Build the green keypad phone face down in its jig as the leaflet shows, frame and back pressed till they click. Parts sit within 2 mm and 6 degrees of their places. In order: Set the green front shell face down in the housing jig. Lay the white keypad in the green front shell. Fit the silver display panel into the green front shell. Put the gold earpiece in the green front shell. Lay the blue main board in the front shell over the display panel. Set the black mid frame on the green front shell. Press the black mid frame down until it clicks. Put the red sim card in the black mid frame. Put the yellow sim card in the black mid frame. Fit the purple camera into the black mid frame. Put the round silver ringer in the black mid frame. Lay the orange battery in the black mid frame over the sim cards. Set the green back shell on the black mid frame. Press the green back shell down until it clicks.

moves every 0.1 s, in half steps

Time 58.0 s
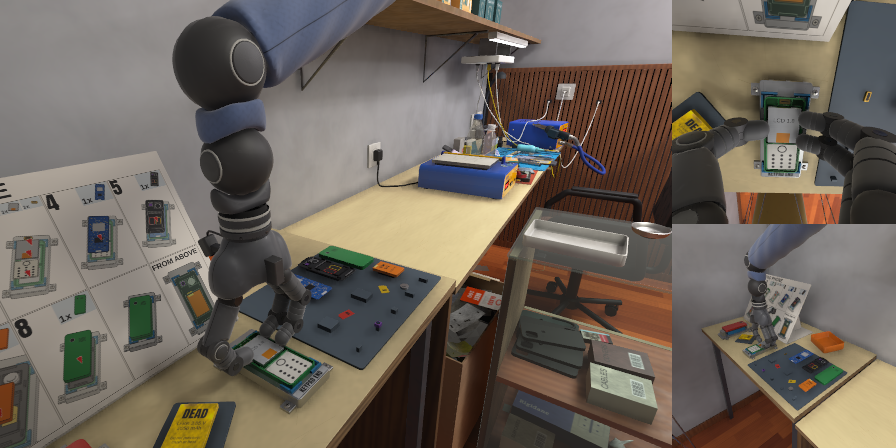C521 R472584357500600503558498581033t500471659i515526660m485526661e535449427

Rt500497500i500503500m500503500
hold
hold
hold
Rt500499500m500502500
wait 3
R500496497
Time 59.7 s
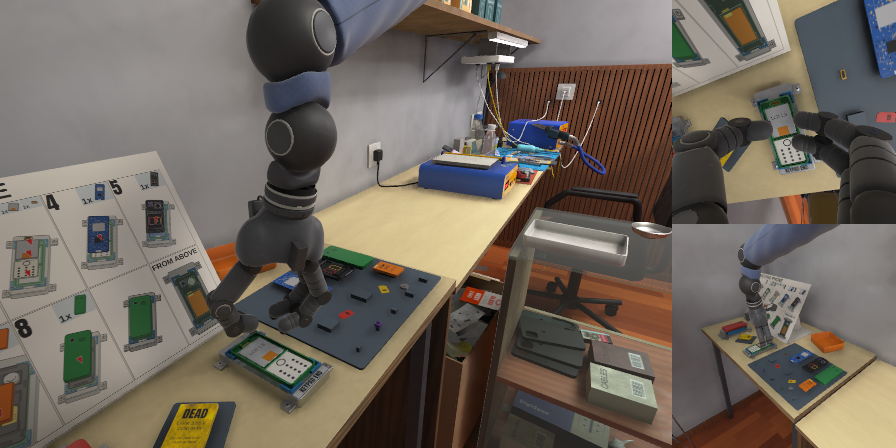C521 R475576359473596506584521549022t500476658i515519660m485520660e549450440

R531494528483564525500t500504500e566532549
R528502528481564518500t500499500
R526506528478564510500t500501499i500498499m500498499
R521514524477562498500t500502500i500500501m500499500
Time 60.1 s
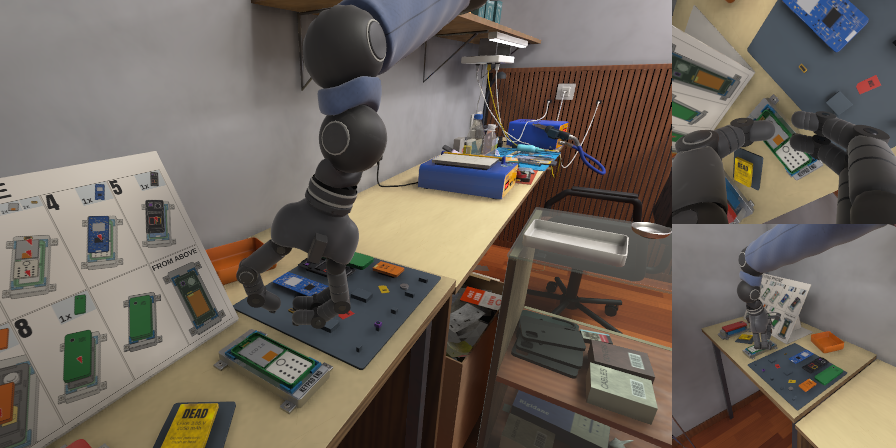C521 R481575366463593508593536503018t500478658i515518660m485518660e561457449

R518524522475564489500t500502500i500499500
R509530514475564480500t500502500i500499500m500499500
R503530506476564476500t500501500i500501500m500501500e490528491
R499524501480560471500i500501500
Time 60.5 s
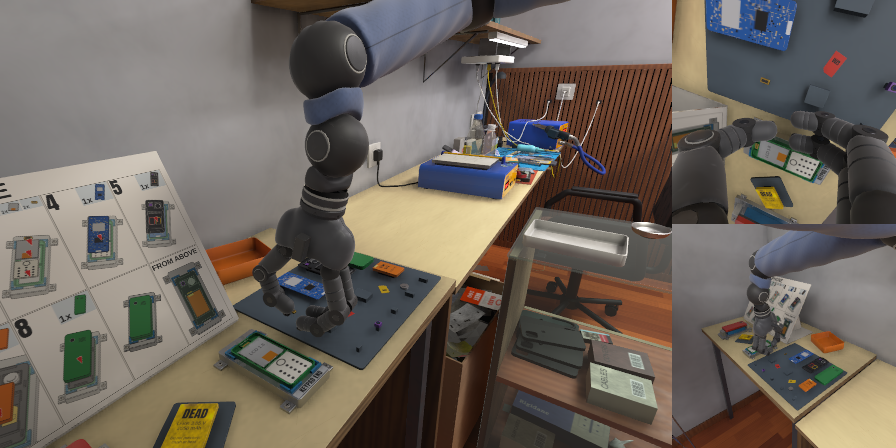C521 R484582370478597504587522455015t500480658i515517660m485517660e562463449

R499520499484550470500e463502475
R497514497490536472500e456474474
R496506499493522478500e460474475
R497502497495510485500
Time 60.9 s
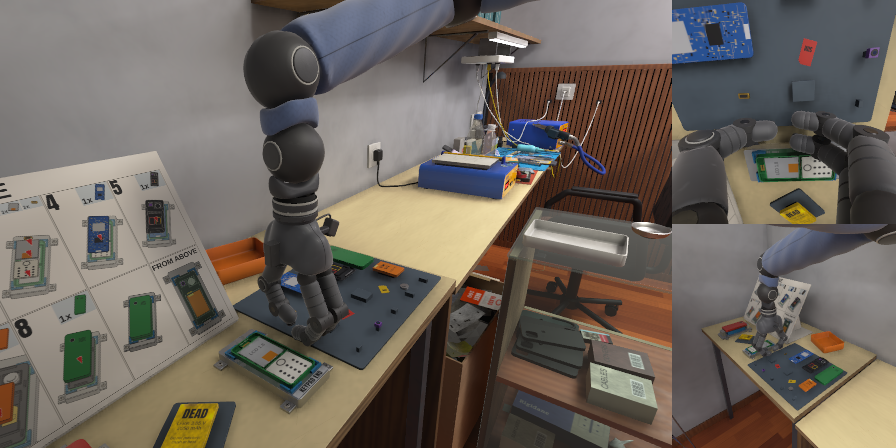C521 R484586370498600499572501431015t500481658i515518660m485518660e554461444

R499500499497504492500
hold
hold
hold
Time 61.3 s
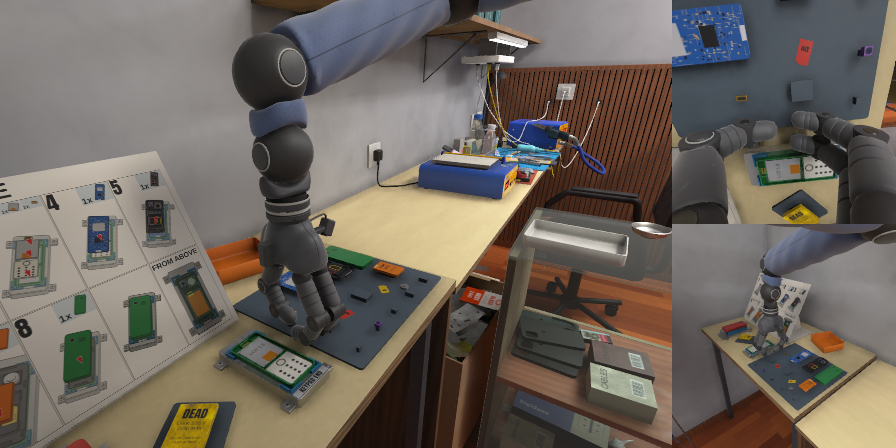C521 R484586370501600497571497430015t500481658i515518660m485518660e553461443

hold
hold
hold
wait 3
R500492497501500501500
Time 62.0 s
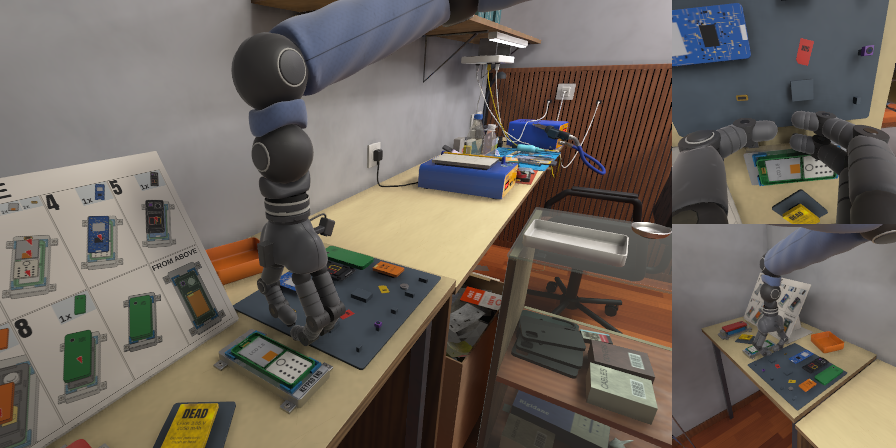C521 R484586370501600498571497430015t500481658i515518660m485518660e553461443

R500484497502500504500
R501468499503500511500
R502458504505500518500
R493454523507500522500
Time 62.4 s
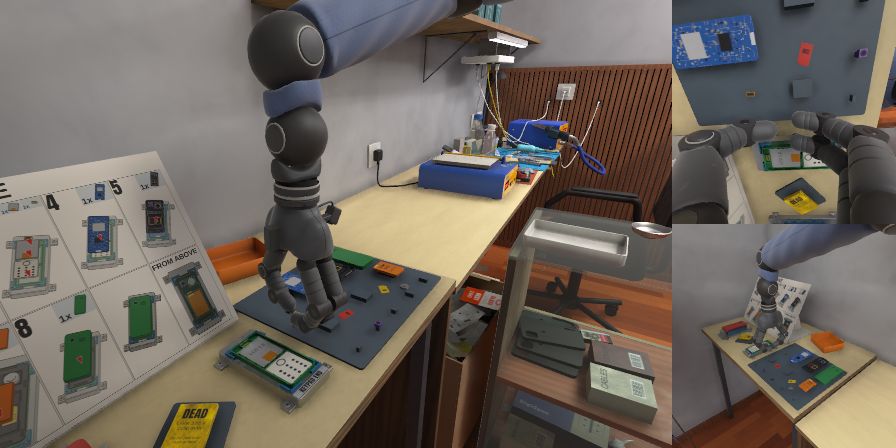C521 R483579371492600500571506430015t500481658i515518660m485518660e556458446

R484462545508500524500
R477488555507498517500
R477518552
R483536533498500493500
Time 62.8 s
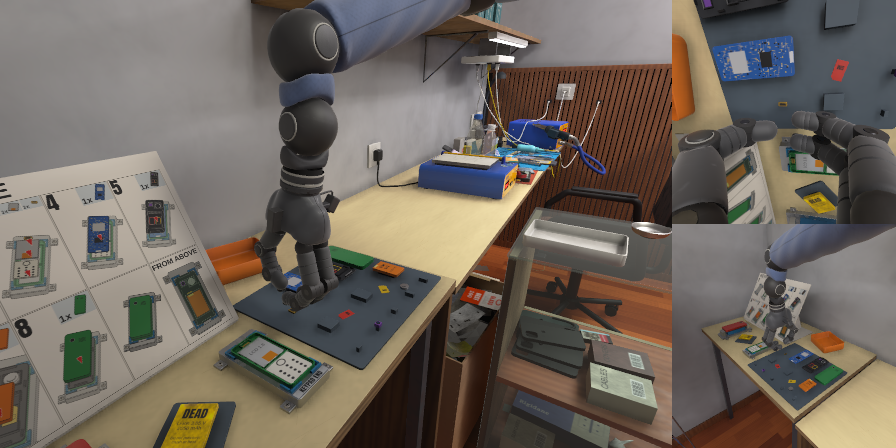C521 R479579382483598504570515431015t500481658i515518660m485518660e564456451

R491540516495500482500
R494532503493500478500
R496522499493500478500e463506475
R497510497495500482500e472504480
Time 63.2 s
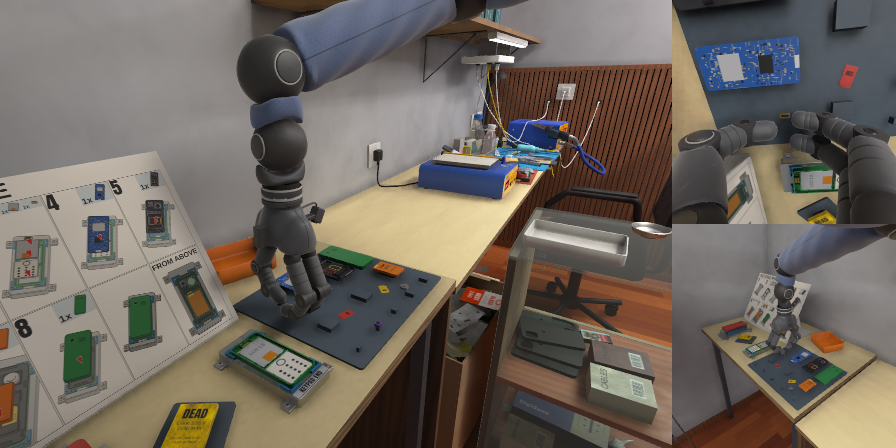C521 R478586383499600498572500430015t500481658i515518660m485518660e559459447

R499502499498500490500e485500489
hold
hold
R500498497
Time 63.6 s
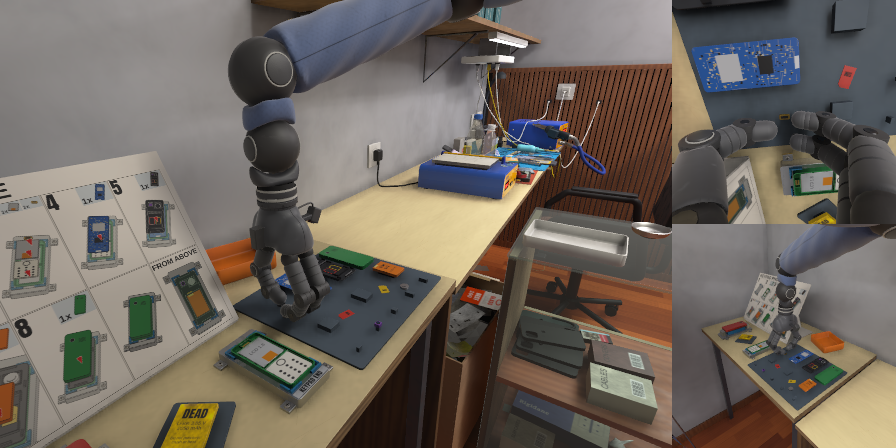C521 R478586383501600498572498430015t500481658i515518660m485518660e557459446

hold
hold
hold
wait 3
R500502497
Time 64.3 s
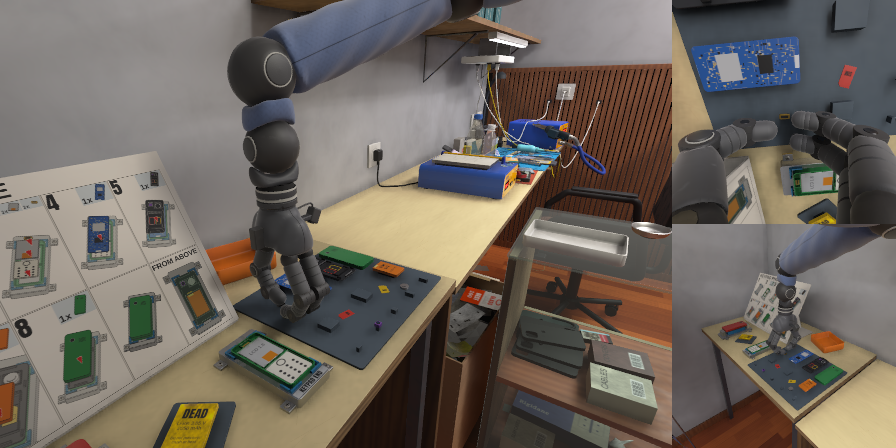C521 R478586383501600498572498430015t500481658i515518660m485518660e556459445

R501506499
R501508499500498497500
R501508499
R500506497500500500500
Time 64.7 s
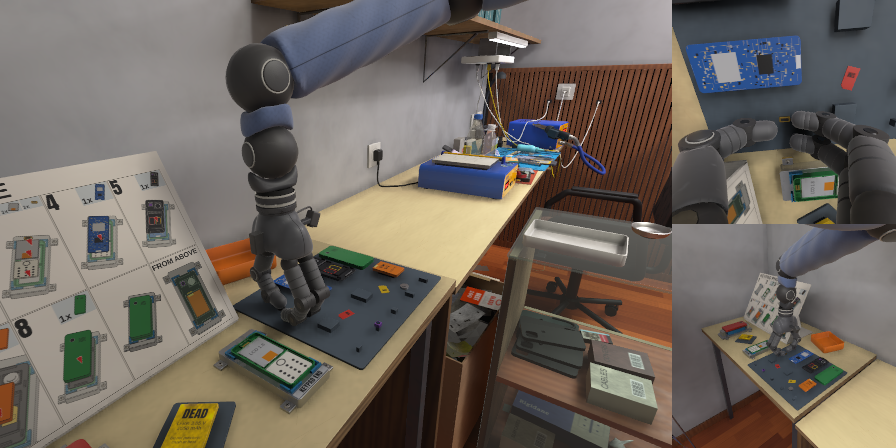C521 R478588383502600498572497431015t500481658i515518660m485518660e556460445

hold
hold
hold
Rt500505500i500495500m500495500
hold
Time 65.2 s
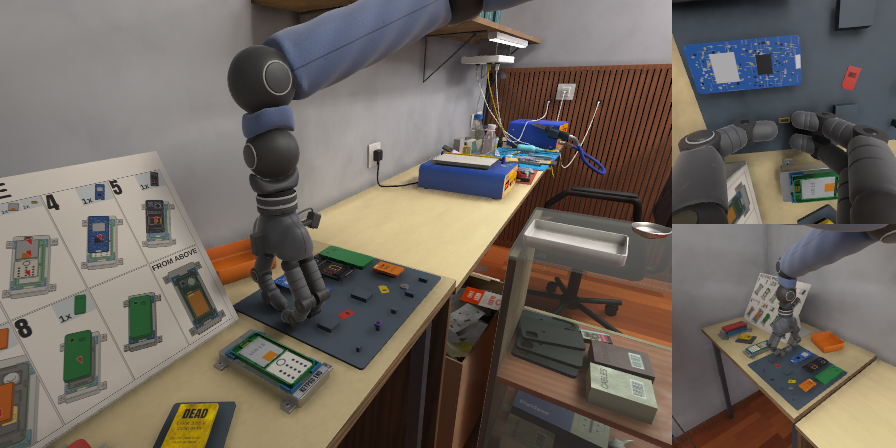C521 R478588383502600498572497431015t500481658i515518660m485518660e556460445

Rm500495500
Rt500500499i500499500m500499500
Rt500500499i500499499
Rt500501500i500498499m500500499
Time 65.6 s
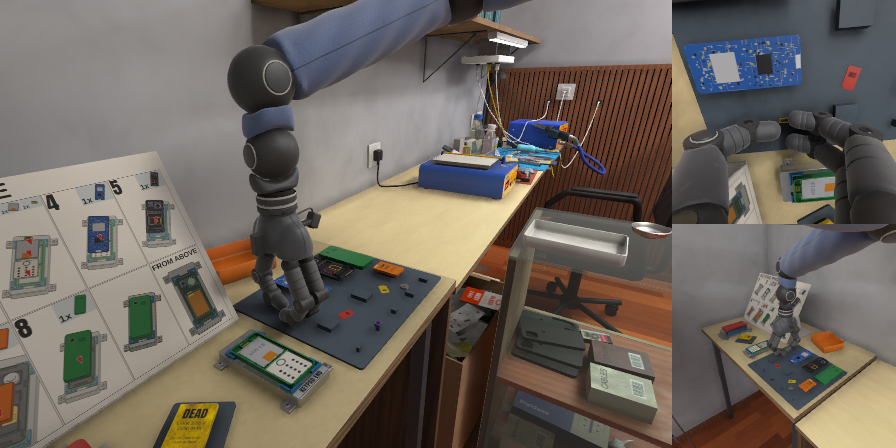C521 R478588383502600498572497431007t500484658i515514660m485514660e556460445

Rt500501500
hold
Rt500502499
hold
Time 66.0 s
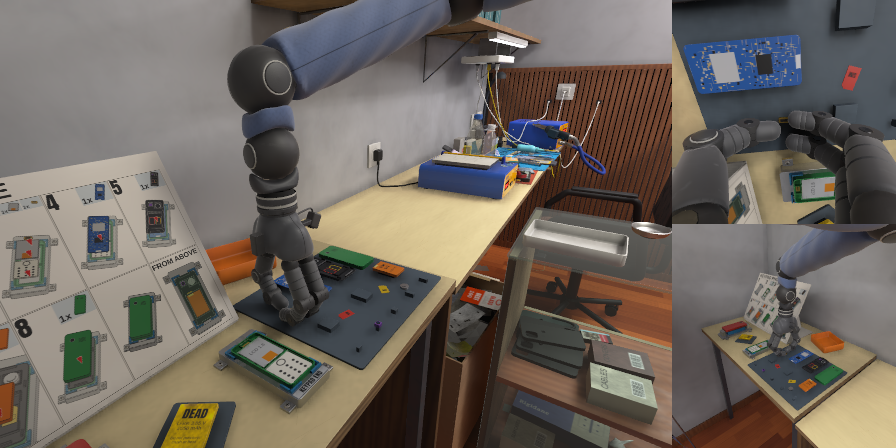C521 R478588383502600498572497431007t500485658i515514660m485513659e556460445

hold
R500496497
R500490497
R500480497500492500500
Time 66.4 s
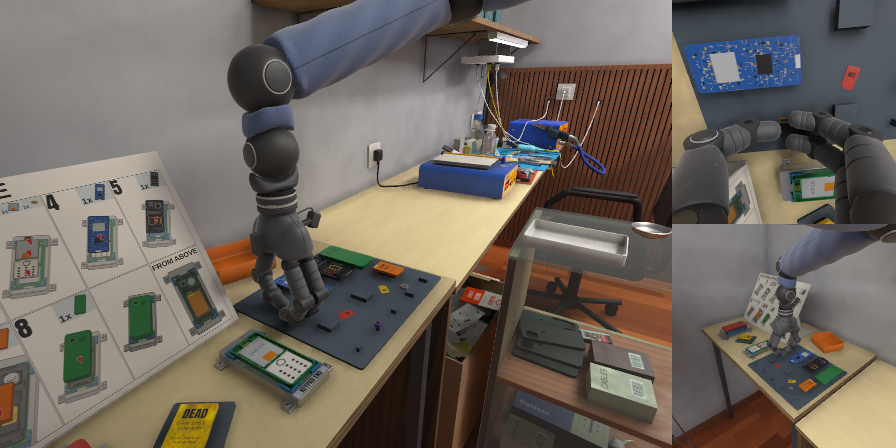C521 R478588383502600498572497431007t500485658i515514660m485513659e556460445

R500472497500484500500
R498464496500472500500
R497456492501460501500
R492454479500448503500
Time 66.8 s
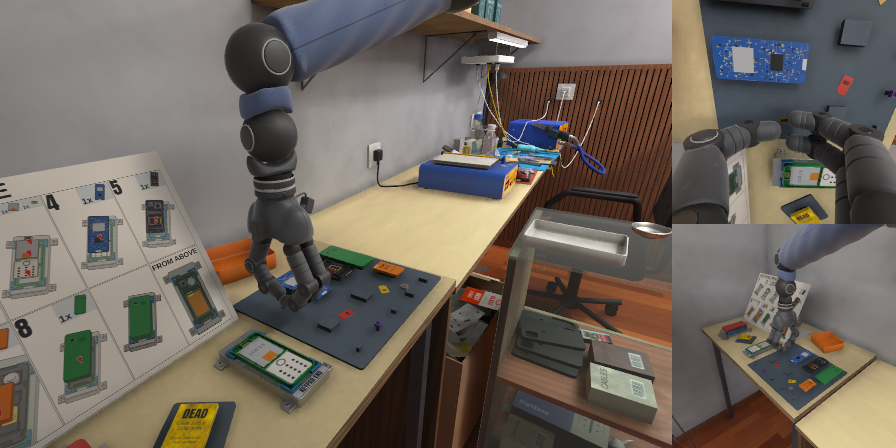C521 R478581383502600498584498446007t500485658i515514660m485513659e556454445

R487460467499440501500
R481470456500438500500
R479482449501438501500
R477490447500436503500e459472465
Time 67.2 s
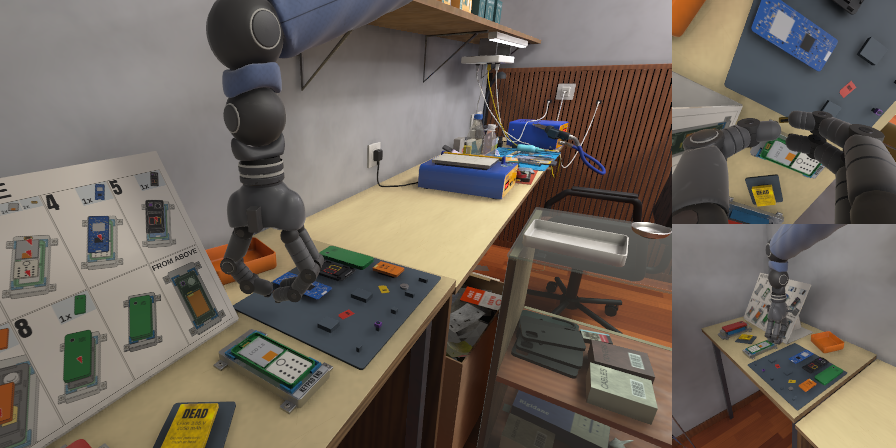C521 R474575375501600499599499487007t500485658i515514660m485513659e549447440

R477496447500436503500e459474465
R477500447501438501500e458486462
R479504449501438501500e460490464
R482518454501436501500e463500464
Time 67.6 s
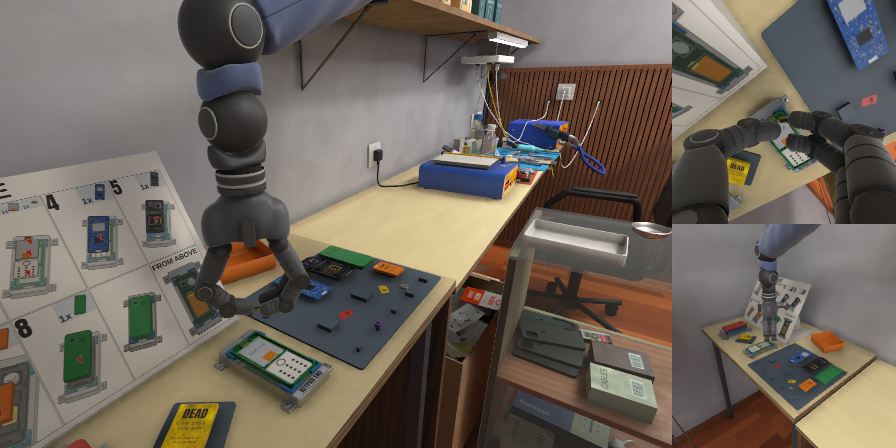C521 R470576364500600500594500533007t500485658i515514660m485513659e540443432

R483518465500436503500e470490470
R493530478500444500500e478502477
R495522490501454501500
R501520496501466501500
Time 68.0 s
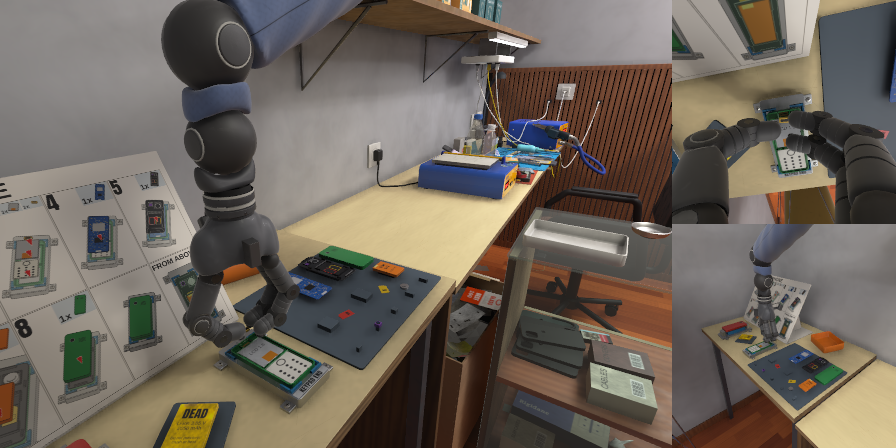C521 R467581360500600501573500568007t500485658i515514660m485513659e534441426

R500510497499478501500
R501504499499490501500
R501502499
hold
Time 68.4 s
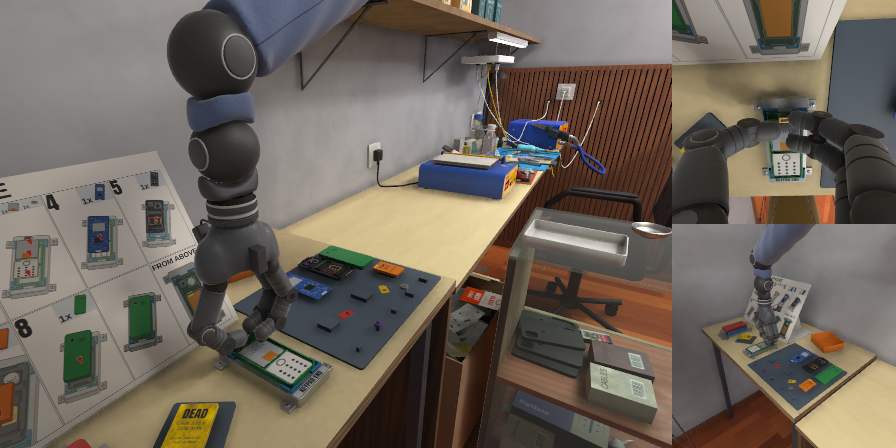C521 R467582359499600500566501575007t500485658i515514660m485513659e534442426

hold
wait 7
R500500500
R500502500
R501504499501500499500
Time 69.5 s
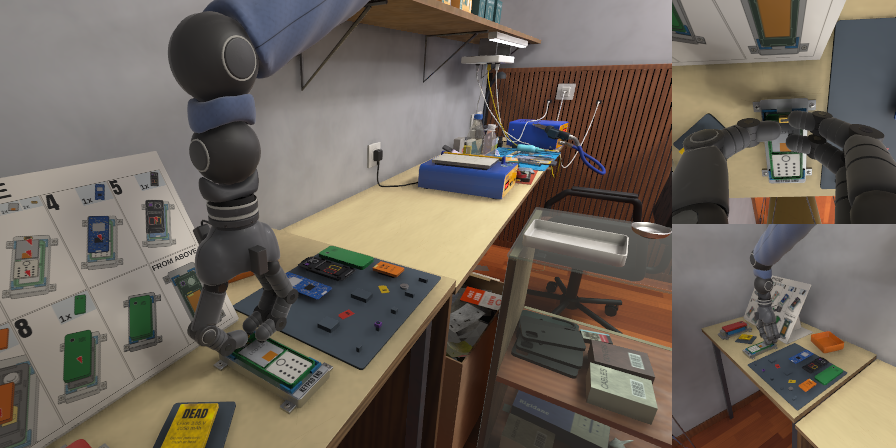C521 R467583360499600500566501575007t500485658i515514660m485513659e534442426

R500506497
R500506497
hold
R501500499
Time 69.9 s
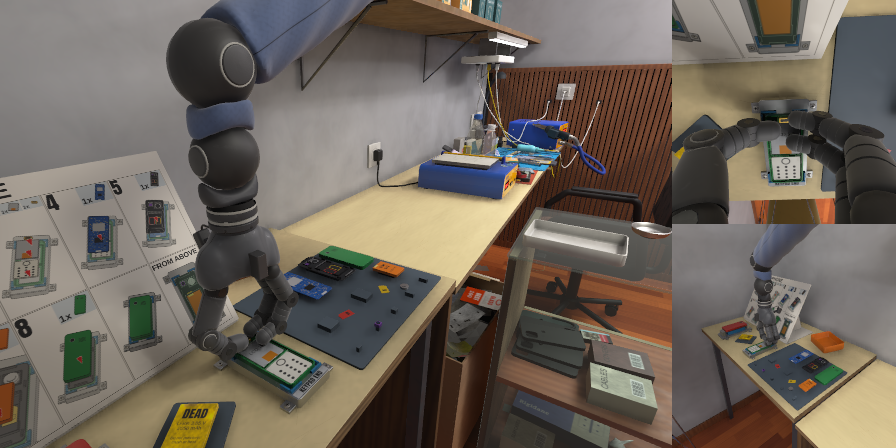C521 R468584360499600500566500575007t500485658i515514660m485513659e534443426

hold
R500500497
Ri500499499
Rt500501500i500499500
Rt500499500i500501500m500501500
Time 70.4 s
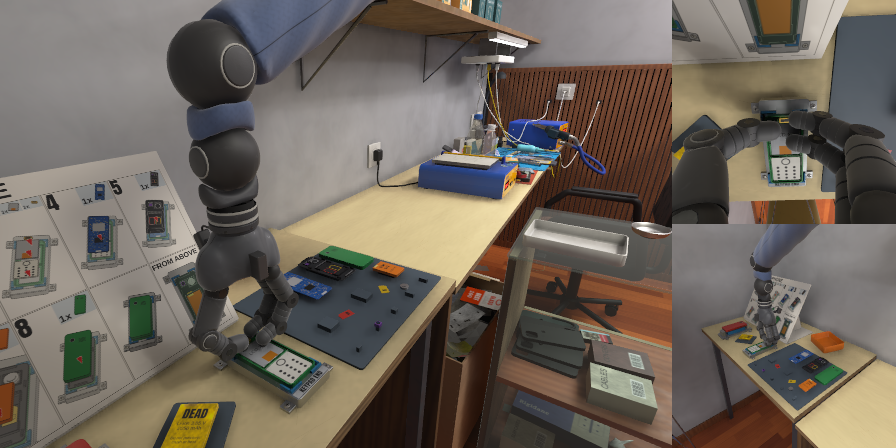C521 R468584360499600500566500575007t500485658i515514660m485513659e534443426

Rt500498500i500502500m500502500
hold
Rt500498500
Rt500499500
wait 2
R499490499i500501501
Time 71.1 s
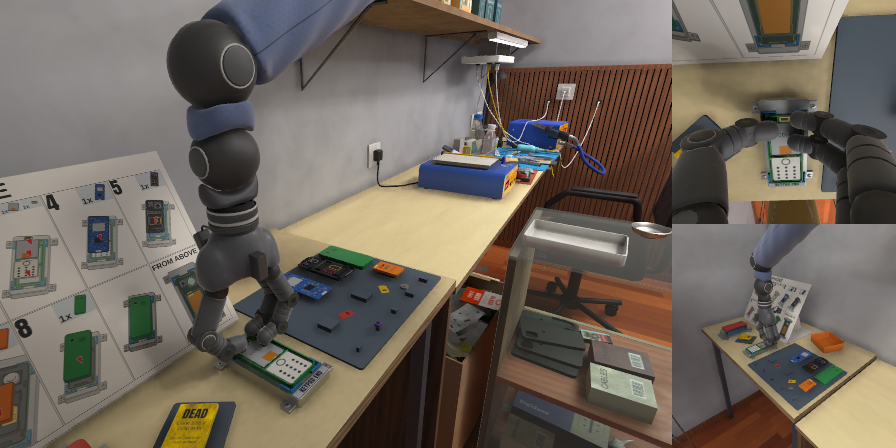C521 R468584360499600500566500575011t500483658i515516660m485515659e534443426

R500482500500500503500t500496500i500506500m500504500
R505470507502500510500t500488500i500513500m500513501
R511462518504498517500t500483502i500516500m500517501
R519462542505496524500
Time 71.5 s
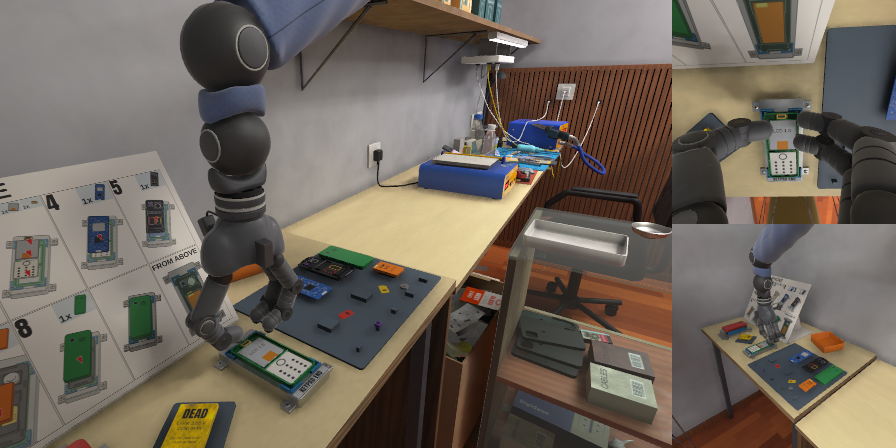C521 R468579362493600502565503576032t500472659i515527660m485526660e538439430

R529472566509496529500m500508500
R536484586510496528500
R537490593511496524500t500499499
R535496596511494512500e574488553
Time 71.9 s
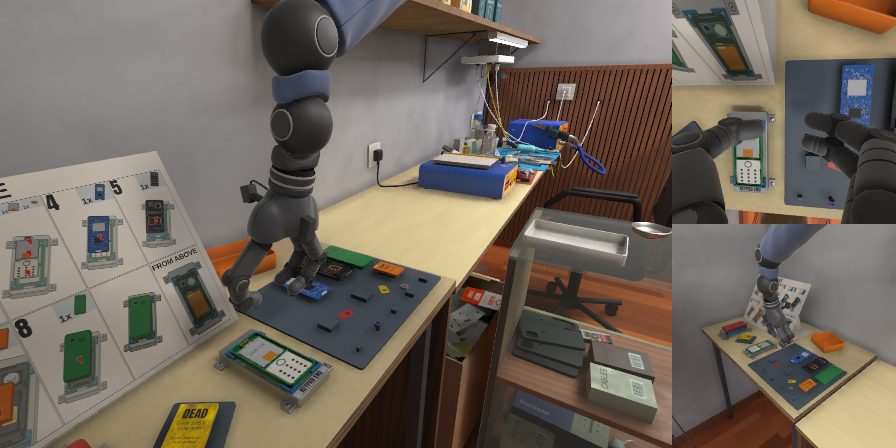C521 R474575378474596508562510578046t500465660i515533661m485533660e555435444

R533502595509494502500e564486542
R528508585505496491500
R525516577500496482500
R514522556496496475500
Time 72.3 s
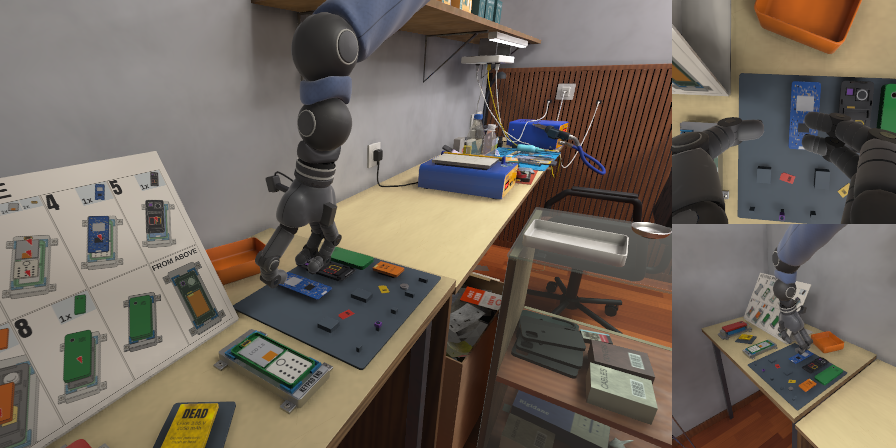C521 R481577397478597510559505581046t500465659i515533661m485533660e565432450

R508530536491496471500
R501528514490498472500
R499520504492498476500
R500512497495498485500
